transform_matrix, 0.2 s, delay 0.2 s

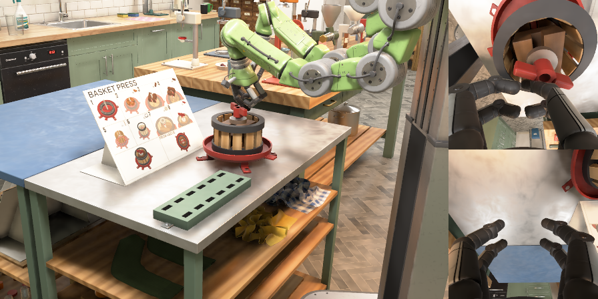R 445 -417 215, 24 -14 -96, 49 87 -1, 56, tips 18 -36 147, 18 36 146, -18 36 146, -18 -36 146. L 442 -146 182, -21 -21 -96, 73 -68 -1, 0, tips 0 4 148, 18 -12 109, -18 -11 108, -18 11 108. Base. Camera 456 1428 630, 4 -93 -36, -100 -5 2
right matrix: -0.837 0.493 0.236 0.445 0.473 0.870 -0.142 -0.417 -0.276 -0.007 -0.961 0.215; gripper: 0.056; thumb: 0.018 -0.036 0.147; index: 0.018 0.036 0.146; middle: -0.018 0.036 0.146; ring: -0.018 -0.036 0.146
left matrix: 0.647 0.733 -0.208 0.442 0.703 -0.680 -0.208 -0.146 -0.294 -0.012 -0.956 0.182; gripper: 0.000; thumb: 0.000 0.004 0.148; index: 0.018 -0.012 0.109; middle: -0.018 -0.011 0.108; ring: -0.018 0.011 0.108
base: 0.000 0.000 0.000

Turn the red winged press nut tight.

right matrix: -0.837 0.494 0.235 0.446 0.473 0.870 -0.143 -0.416 -0.275 -0.008 -0.961 0.215; index: 0.018 0.037 0.146; ring: -0.018 -0.035 0.146
left matrix: 0.649 0.728 -0.220 0.501 0.700 -0.685 -0.203 -0.134 -0.298 -0.022 -0.954 0.178; thumb: 0.001 -0.001 0.146; index: 0.018 -0.012 0.108; middle: -0.018 -0.012 0.108
base: 0.000 0.000 0.001
